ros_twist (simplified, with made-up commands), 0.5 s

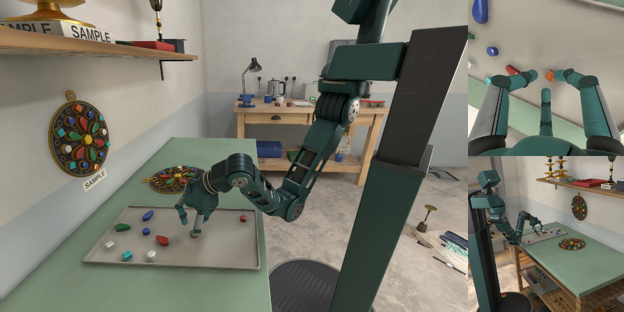R 269 447 49, 27 14 -95, -85 -42 -31, 33, tips 0 -25 153, 21 12 153, -21 12 153. Base. Camera -153 714 478, 63 -66 -40, -72 -69 0

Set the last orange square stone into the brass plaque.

twist: {linear: {x: 0.012, y: 0.003, z: -0.025}, angular: {x: -0.02, y: -0.01, z: 0.00}}
gripper: {position: 0.033}
thumb: {thumb_x: 0.000, thumb_y: 0.000, thumb_z: 0.000}
index: {index_x: 0.000, index_y: 0.000, index_z: 0.000}
middle: {middle_x: 0.000, middle_y: 0.000, middle_z: 0.000}
cmd_vel: {linear: {x: 0.000, y: 0.000}, angular: {z: 0.000}}
